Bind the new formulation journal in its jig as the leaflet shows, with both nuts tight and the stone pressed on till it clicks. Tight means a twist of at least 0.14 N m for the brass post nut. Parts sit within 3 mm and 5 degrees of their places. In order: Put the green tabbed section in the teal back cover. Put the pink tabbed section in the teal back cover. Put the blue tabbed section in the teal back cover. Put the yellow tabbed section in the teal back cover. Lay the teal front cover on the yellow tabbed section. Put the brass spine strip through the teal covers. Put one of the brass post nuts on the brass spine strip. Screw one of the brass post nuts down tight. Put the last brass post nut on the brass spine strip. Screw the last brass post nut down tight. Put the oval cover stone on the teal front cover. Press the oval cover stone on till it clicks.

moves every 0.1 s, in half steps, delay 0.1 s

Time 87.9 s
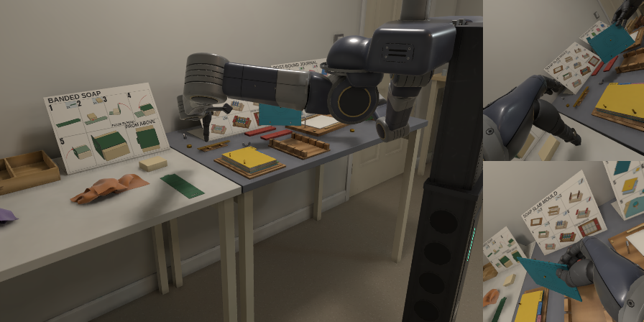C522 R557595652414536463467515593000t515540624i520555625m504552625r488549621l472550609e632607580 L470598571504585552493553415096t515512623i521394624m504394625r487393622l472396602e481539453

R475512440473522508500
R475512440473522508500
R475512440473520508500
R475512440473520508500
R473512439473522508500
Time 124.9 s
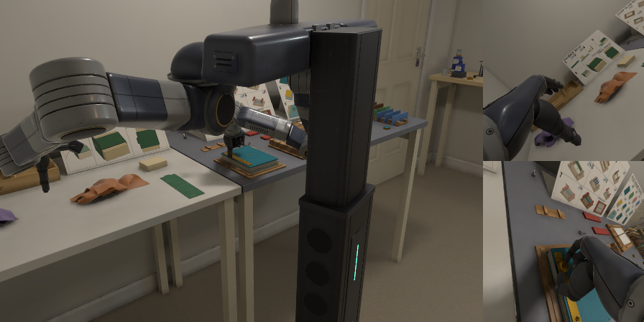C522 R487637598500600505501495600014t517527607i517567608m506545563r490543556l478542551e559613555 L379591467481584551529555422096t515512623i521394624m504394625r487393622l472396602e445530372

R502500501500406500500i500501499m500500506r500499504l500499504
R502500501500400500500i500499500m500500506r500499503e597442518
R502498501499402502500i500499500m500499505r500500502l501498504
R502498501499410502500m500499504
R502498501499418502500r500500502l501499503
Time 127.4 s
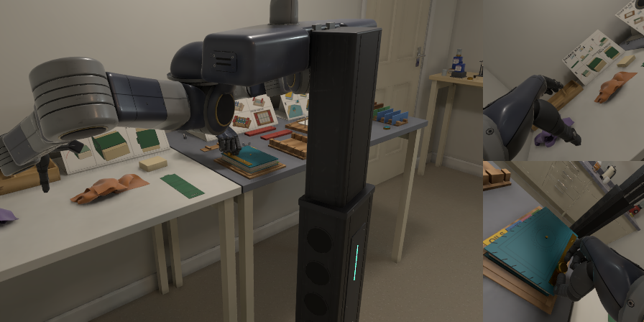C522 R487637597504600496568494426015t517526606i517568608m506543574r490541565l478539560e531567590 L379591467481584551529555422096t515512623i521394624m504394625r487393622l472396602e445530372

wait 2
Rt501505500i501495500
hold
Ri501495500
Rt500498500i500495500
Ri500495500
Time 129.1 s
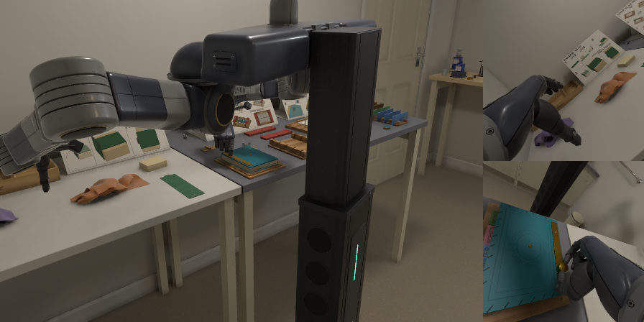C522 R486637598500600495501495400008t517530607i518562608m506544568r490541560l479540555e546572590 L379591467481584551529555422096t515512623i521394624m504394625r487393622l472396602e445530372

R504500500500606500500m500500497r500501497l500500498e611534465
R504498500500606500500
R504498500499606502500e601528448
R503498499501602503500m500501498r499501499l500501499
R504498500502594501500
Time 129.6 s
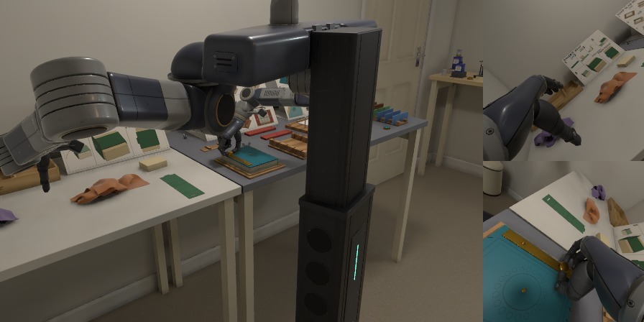C522 R487637599497600497416496446007t517531606i518562608m506544564r490542557l479540552e575580580 L379591467481584551529555422096t515512623i521394624m504394625r487393622l472396602e445530372

R503498499501586503500e556500461
R503498497501578503500
R503498497502574501500
R502498496500572500500
R502498496502570501500e494560463
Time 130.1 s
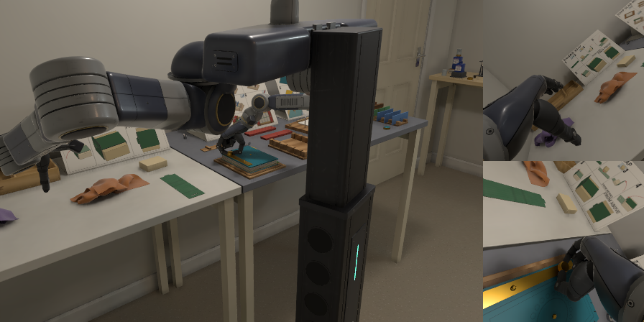C522 R487638599496600501403496524007t518531606i518562609m506545563r490542556l478541551e589582570 L379591467481584551529555422096t515512623i521394624m504394625r487393622l472396602e445530372

R502496496502572501500
R501496498502580501500
R501496498503592499500
R501496498503596499500
R501496498503588499500e411552490
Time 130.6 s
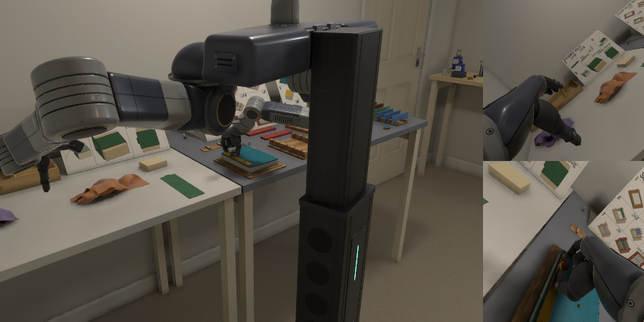C522 R487637599497600504445495584008t518531606i518562609m506545563r490542556l478541551e580602559 L380591467481584551529555422096t515512623i521394624m504394625r487393622l472396602e445530372

R503496499503566499500
R503498499503532499500
hold
hold
R503496499500500500500
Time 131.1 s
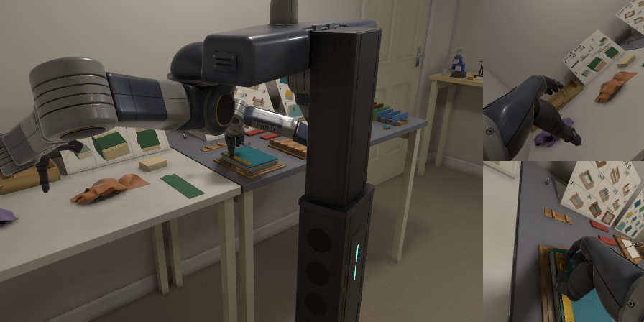C522 R488637599499600505490494599008t518531606i518562609m506545563r490542556l478541551e566610557 L379591467481584551529555422096t515512623i521394624m504394625r487393622l472396602e445530372

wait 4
R502496501
hold
hold
Rt500503499i501494497l500501500
R503496499500498500500t500501499i501498499
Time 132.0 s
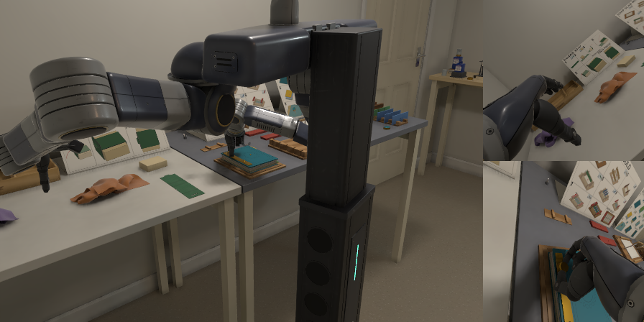C522 R488637599499600505490495599008t518531606i518562609m506545563r490542556l478541551e566610557 L379591467481584551529555422096t515512623i521394624m504394625r487393622l472396602e445530372

R503498499500492500500t500499500i500501500l500499500
R503500499500484500500t500498500i500502500l500499500
R502500501500468500500t500496501i499503500
R502500501500448500500t499496500i499504500e554472506
R502500501500424500500
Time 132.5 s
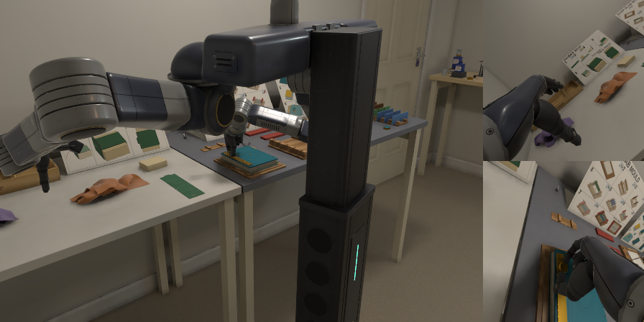C522 R487637599499600505471494596012t518527607i517565609m506545563r489542556l478541551e570609557 L379591467481584551529555422096t515512623i521394624m504394625r487393622l472396602e445530372

R502500501498406499500i500503499m500499505r500498503l501499502
R503500499497408501500i500501499m500499506r500498506l501499505e571412542
R503498499499416502500m500500506r501498506l501500504
R500498500499424502500t500501500m500500506r500500503l501500503
R499498502499428502500m500500506r500500502l500500502
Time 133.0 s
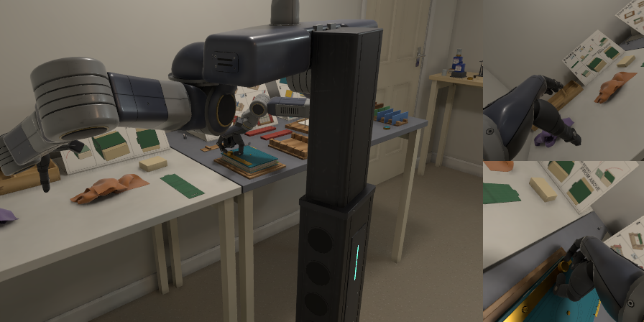C522 R487637599497600503411496545016t517525607i517568608m506544569r490540562l478540556e588589565 L380591467481584551529555422096t515512623i521394624m504394625r487393622l472396602e445530372

R499498502499430502500r500500502e492456534
R500498500499428502500l500500502
R501498498497422501500r500500502
R498498499499414502500r500500502l501500502
R497498497499406502500r500500502
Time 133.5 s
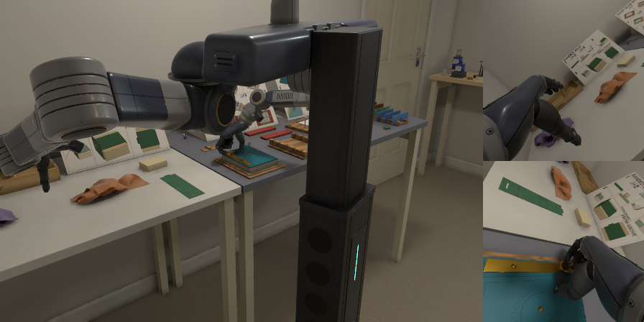C522 R487637599496600499403496476014t517526607i517568608m506544574r490540564l478540558e584579575 L380591467481584551529555422096t515512623i521394624m504394625r487393622l472396602e445530372

R499498497500400500500e411484551
R499498497500396500500l500499501
R499498497500396500500e389468546
R502500496500394500500
R502498496501394498500e387470521
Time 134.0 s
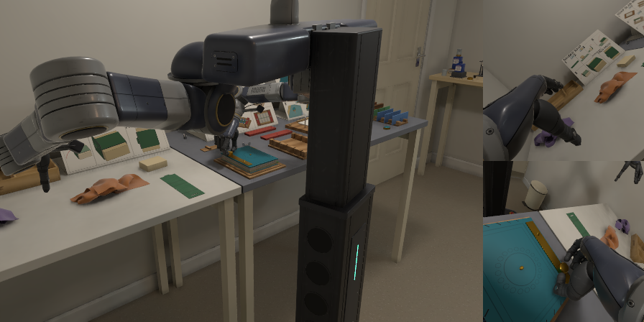C522 R487637599498600495465495406014t517527607i517568608m506544574r490540566l479539560e560575587 L379591467481584551529555422096t515512623i521394624m504394625r487393622l472396602e445530372

R502498496503394499500
R503500497503396499500e404470505
R505500498501406498500
R504500500501420498500
R504500500501452498500
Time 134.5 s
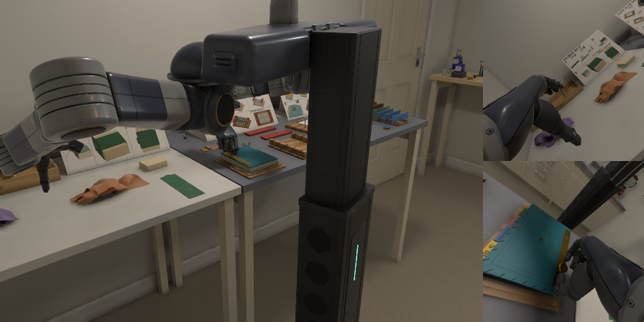C522 R487637598503600495556495417014t517526607i517568608m506544574r490540566l478539560e534567591 L379591467481584551529555422096t515512623i521394624m504394625r487393622l472396602e445530372

hold
R502500501502498501500
R502500501
hold
hold
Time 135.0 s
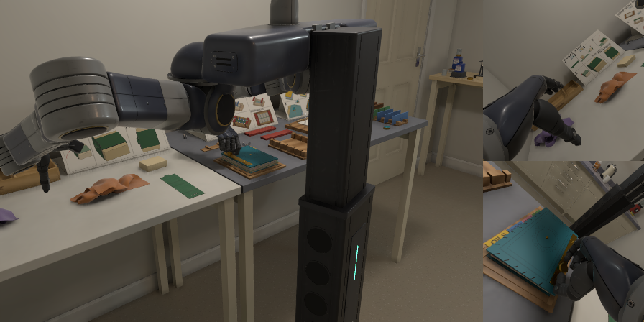C522 R487637598503600496567495426014t517526607i517568608m506544574r490540566l478539560e531566590 L379591467481584551529555422096t515512623i521394624m504394625r487393622l472396602e445530372

hold
R503500499
R503502499
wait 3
Rt501505500i501495500
hold
Ri500495500
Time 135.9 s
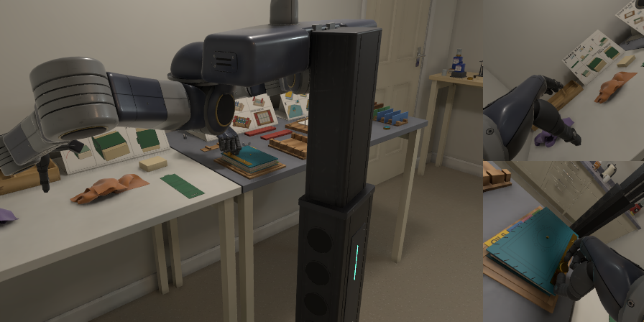C522 R487637598503600496567495426013t517527607i517567608m506544574r490540566l478539560e531567590 L379591467481584551529555422096t515512623i521394624m504394625r487393622l472396602e445530372

Rt500498499i501495500
Ri500499500
Rt500501498i501498498m500500499r500500499l500500499
Rt500505498i500496497m500500497r500500497l501500497
Rt501506498i501495497
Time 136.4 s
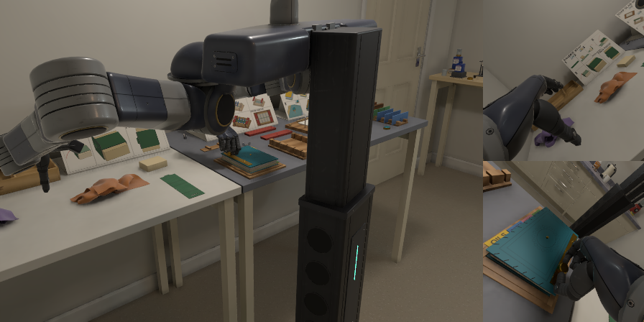C522 R487637598503600496567495426011t517527606i518563608m506544574r490540566l478539560e531567590 L379591467481584551529555422096t515512623i521394624m504394625r487393622l472396602e445530372

R501500498500514500500m500500497r500500497l501501497e502498501
R501500498500544500500t500505498i501494498m500500497r500500497l501501497
R502500501500574500500m500500497
R502500501499594502500m500500497r500500497l500500498e565522502
R502500501499604502500t500504498m500500497r500500497l500500498
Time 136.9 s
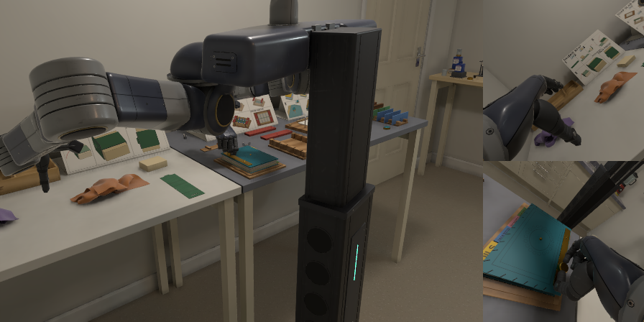C522 R487637598503600496540495409008t518530606i518562607m507544569r490540561l479540555e536568591 L379591467481584551529555422096t515512623i521394624m504394625r487393622l472396602e445530372

R502502501500606500500e601528489
R502502501500606500500m500500497r500501497l500501498
R504502502500606500500e614530468
R504502502502606501500
R504502502502606501500m500501498r499501499l500501499e604522451
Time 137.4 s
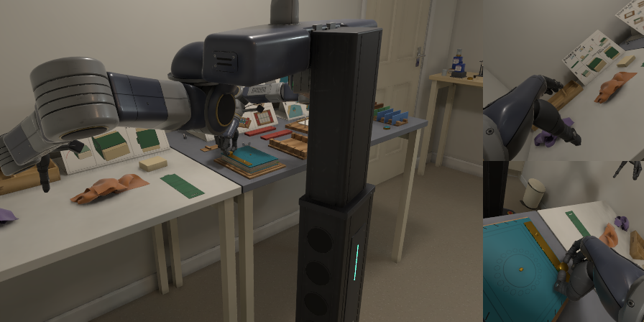C522 R487637599498600496444495417007t518531606i518563607m507544565r490541557l479540552e563576586 L379591467481584551529555422096t515512623i521394624m504394625r487393622l472396602e445530372

R504502502501602503500
R504502502502594501500
R504502502500586500500r500502499e555492469
R504502502500576500500
R504502502500570500500
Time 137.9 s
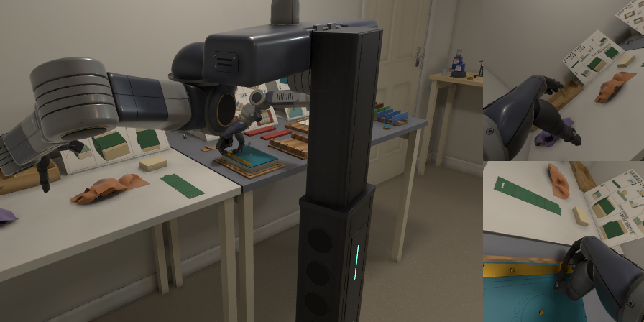C522 R487637599496600500400496495008t518531606i518563608m507545563r490542556l478541551e586578574 L380591467481584551529555422096t515512623i521394624m504394625r487393622l472396602e445530372

R503502499500568500500e513524475
R503502499500568500500
R503502499500572500500
R503502499502578501500
R503502499500588500500
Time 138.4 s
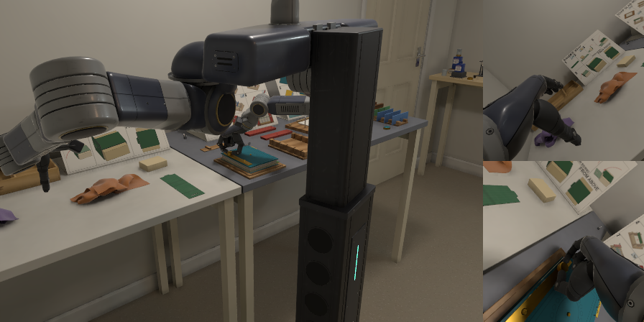C522 R487637599496600503419495558008t518531606i518563608m507545563r490543556l478541551e588587566 L379591467481584551529555422096t515512623i521394624m504394625r487393622l472396602e445530372

R502500501500596500500e417584475
R503502499501590498500
R503502499501572498500
R503502499499540497500
hold
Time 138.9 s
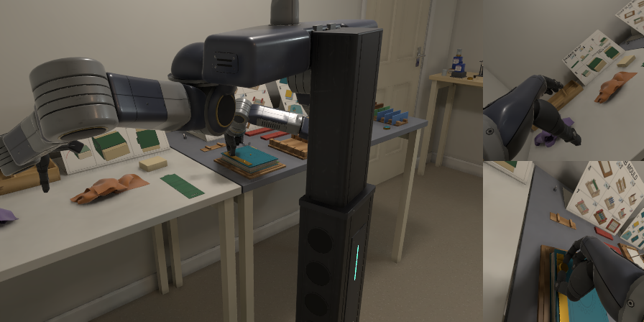C522 R487637599498600506484494599008t518531606i518562608m507545563r490543556l478541551e569607560 L379591467481584551529555422096t515512623i521394624m504394625r487393622l472396602e445530372

hold
Rt499504498
R504502502499498497500t500502499i501497499
R502502501498492499500t500499500i500501500
R502502501500484500500t500498500i500502500e519490502
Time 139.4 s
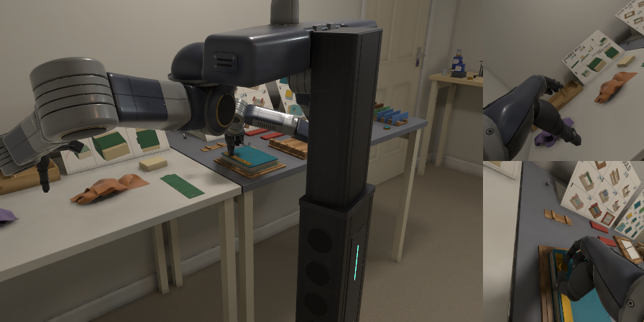C522 R487637599499600506489494599008t518531606i518562608m507545563r490543556l478541551e567608560 L379591467481584551529555422096t515512623i521394624m504394625r487393622l472396602e445530372

R504502502500466500500t500496501i499504500
R504502502500446500500t499495501i499504500
R502502501500422500500e577446513
R501500498498406499500t500498499
R503500499498408499500t500500499i500501500m500499505r500498504l500499502
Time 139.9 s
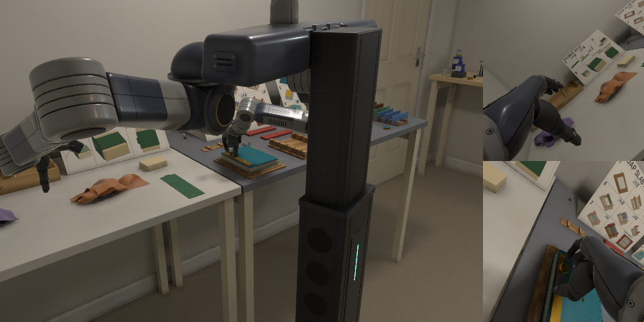C522 R487637600498600505449494586015t517525607i517567608m507545563r490543556l478541551e579600561 L379591467481584551529555422096t515512623i521394624m504394625r487393622l472396602e445530372

R502498501499418502500t500501499m500498507r500499503l501498505
R500498500499426502500t500501500m500498508r500498507l500499504
R500498500499430502500m500500506r500500504
R500498500499434502500m500501504r500500504l500500502
R500496500499434502500m500501503r500500502
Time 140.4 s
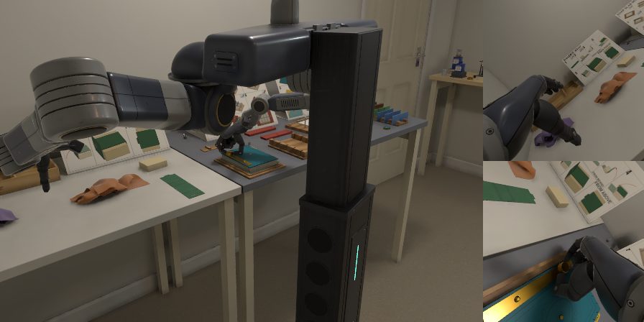C522 R487637599496600502404496526014t517526606i517568608m507543571r490541562l478540556e589576573 L379591467481584551529555422096t515512623i521394624m504394625r487393622l472396602e445530372

R500498500497428501500r500500502
R498498499499418502500r500500502l500500502
R497498497499406502500r500500502
R499498497500398500500e410494546
R499498497500396500500r500499501l501500501
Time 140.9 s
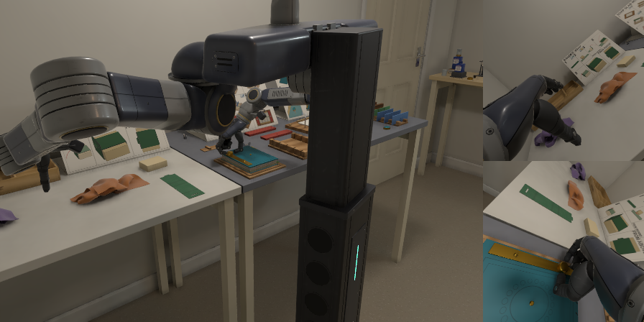C522 R487637599496600498411495454015t517526606i517568608m507544574r490541565l478540558e578577580 L380591467481584551529555422096t515512623i521394624m504394625r487393622l472396602e445530372

R500498496500394500500e385476544
R502500496500392500500
R502500496501392498500l500499501e379468524
R502500496503392499500
R503498499503392499500e399470502
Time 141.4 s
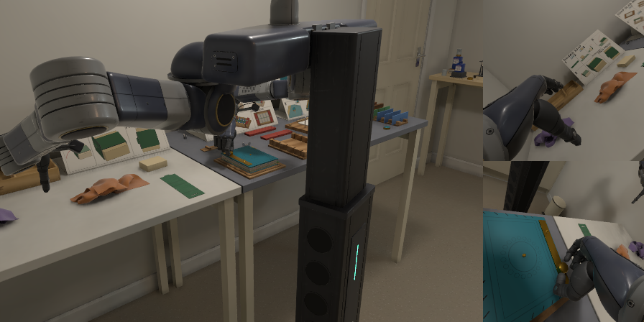C522 R486637598499600494492494400015t517526606i517568608m507544574r490540566l479539559e548571590 L379591467481584551529555422096t515512623i521394624m504394625r487393622l472396602e445530372

R504498500501402498500
R504500500503416499500
R504500500503444499500
hold
R504500502501496498500
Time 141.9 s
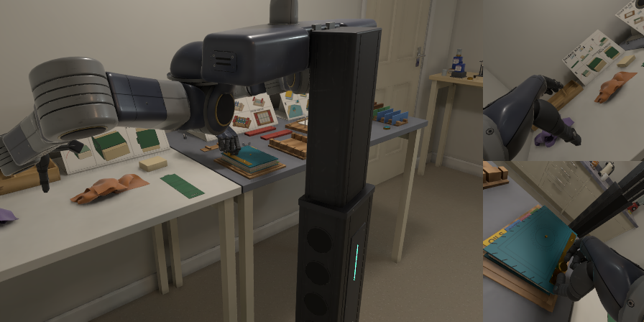C522 R487637598503600496567495426015t517526606i517568608m507544574r490540566l478539560e530565590 L379591467481584551529555422096t515512623i521394624m504394625r487393622l472396602e445530372

hold
Rt500502500i500498500
Rt500505500i500495500
hold
Ri500495500
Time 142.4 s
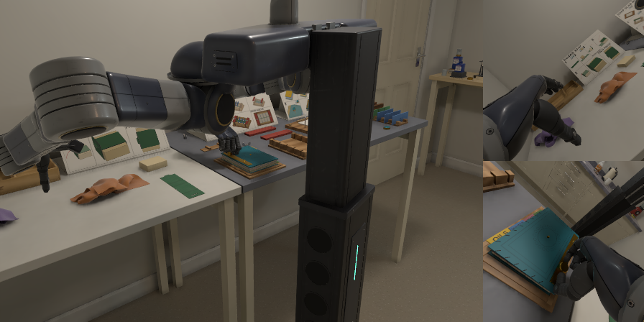C522 R487637598504600496569494428012t517528606i517566608m507544574r490540566l478539560e530565590 L379591467481584551529555422096t515512623i521394624m504394625r487393622l472396602e445530372

Rt500498500i500499500
Rt500500499i500498499m500500499r500500499l501500499
Rt501503498i501496498m500500497r500500497l501500497
Rt500505498i501494497
Rm500500497r500500497l501500497
R503500499500520500500t500505498i501493497m500500497r500500497l501500497e506496502
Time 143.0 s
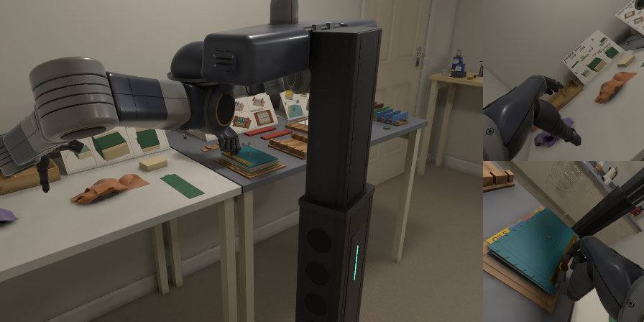C522 R487637598504600496569494427008t518530606i518562607m507544571r490540564l479539557e530565590 L379591467481584551529555422096t515512623i521394624m504394625r487393622l472396602e445530372

R500500500500550500500m500500497r500500497
R502500501502574501500m500500497r500500497l500500498
R502500501501590503500m500500497r500500497l500500498
R502500501499598502500m500500497l500501498e581522500
R504500502500600500500
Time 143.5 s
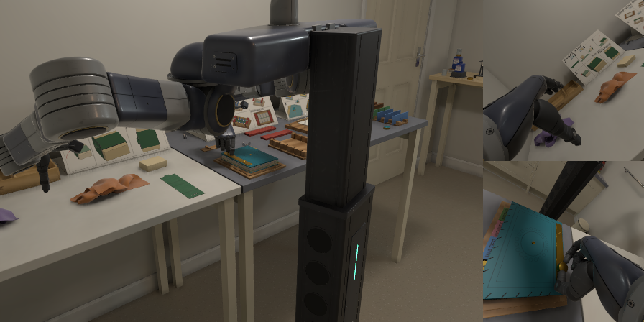C522 R486637599501600495514495401008t518531606i518562608m507544567r490540559l479539554e540568591 L379591467481584551529555422096t515512623i521394624m504394625r487393622l472396602e445530372

R504500502500600500500m500500497r500501498l500501498e602524485
R504500502499600502500
R504502502499600502500e605526464
R504502502500600500500m500501499r499501499l500501499
R504500502500596500500e591512456
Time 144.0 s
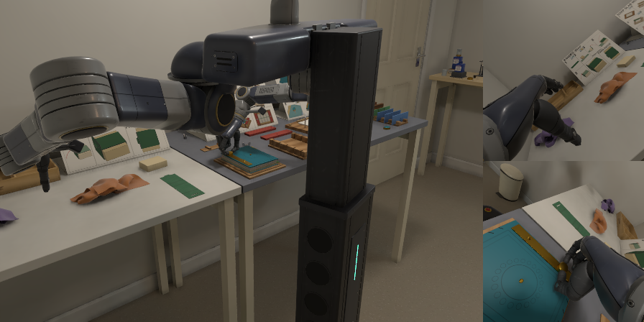C522 R486637599497600496427495432007t517531606i518563608m507544563r491541557l479540552e567575585 L380591467481584551529555422096t515512623i521394624m504394625r487393622l472396602e445530372

R504502502502592501500
R502500501502584501500i501493497r500502499l500501500e562490468
R504502502500578500500
R503502499500572500500e530484485
R503502499500568500500e519520476
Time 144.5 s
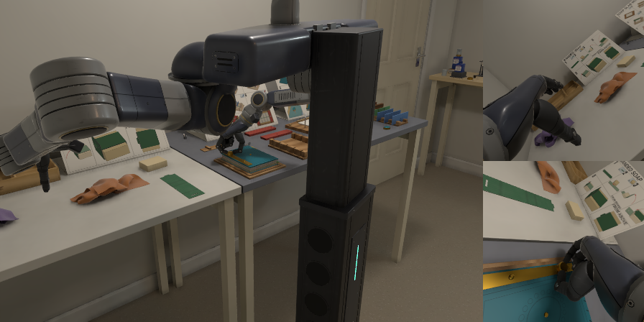C522 R487637600495600500400495507008t518531606i518563608m507545563r490543556l478542551e587574576 L380591467481584551529555422096t515512623i521394624m504394625r487393622l472396602e445530372

R503502499500564500500
R501502498500562500500
R501502498500564500500
R501502498500570500500
R502502501500580500500
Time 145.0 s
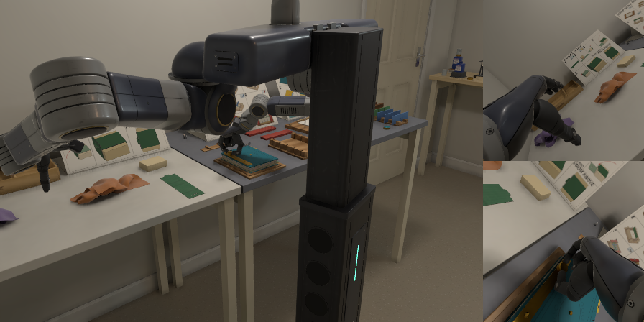C522 R487637600496600503423495563008t517531606i518562608m507545563r490543556l478542551e588586568 L380591467481584551529555422096t515512623i521394624m504394625r487393622l472396602e445530372

R502502501500592500500
R502502501501590498500
R502502501499578497500e416546499
R502502501499552497500
hold
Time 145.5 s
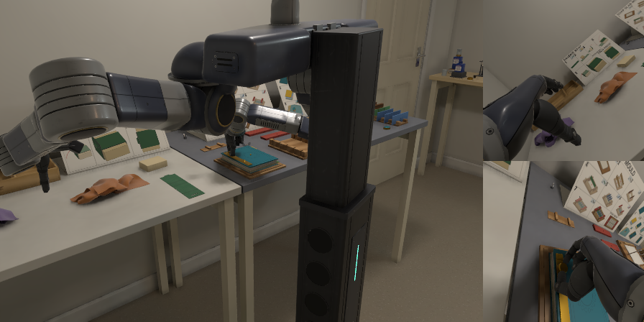C522 R488637599499600505487494599008t517530607i518562608m507545563r490543556l478542551e569606561 L379591467481584551529555422096t515512623i521394624m504394625r487393622l472396602e445530372

hold
Ri501495498
Rt500502499i500498499
R502502501498494499500t500499500i500501500
R502504501498486499500t500498500i500502500
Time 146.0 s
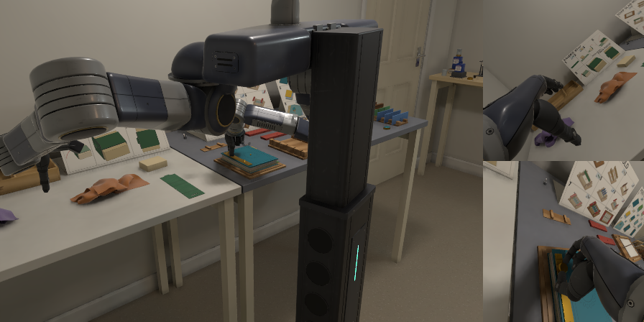C522 R487637599499600506491494599008t516530607i518562608m507545563r490543556l478542551e566607561 L379591467481584551529555422096t515512623i521394624m504394625r487393622l472396602e445530372

R502504501499470497500t500497500i500503500
R504502502499450497500t500496500i500504500e552472505
R504502502498428499500i499503500
R504502500498412499500t499497500e581430520
R503500499500412500500
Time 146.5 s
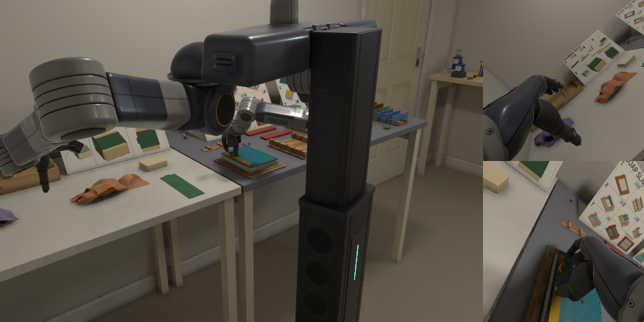C522 R487637600498600505447495585015t516525607i517566608m507545563r490543556l478542551e577601562 L379591467481584551529555422096t515512623i521394624m504394625r487393622l472396602e445530372

R503500499500420500500t500501500i500501500m500499505r500499502l500500502
R503500499497428501500t501502499m500499506r500498506l500499504
R502500501497434501500i500501500m500500506r500499504l501497505
R500500500499436502500m500500506r500499503l501498505
R502500501500436500500m500500505r500498504l500500503
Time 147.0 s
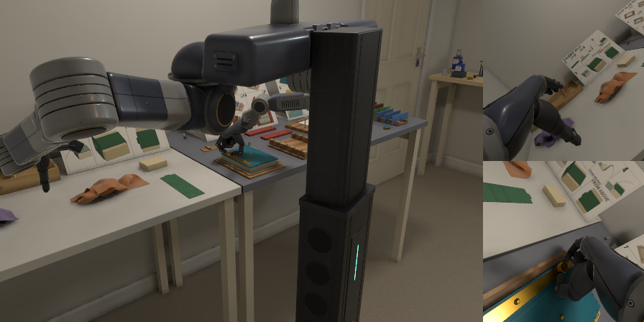C522 R487637600496600502405495530015t517526606i517567608m507544569r490541561l478540555e589578572 L379591467481584551529555422096t515512623i521394624m504394625r487393622l472396602e445530372

R499498502500432500500l500500503
R498496499497426501500m499500502
R499498497497420501500r500500502
R499498497499414502500m500500501l501500501
R499500497500406500500r500501501e419494541
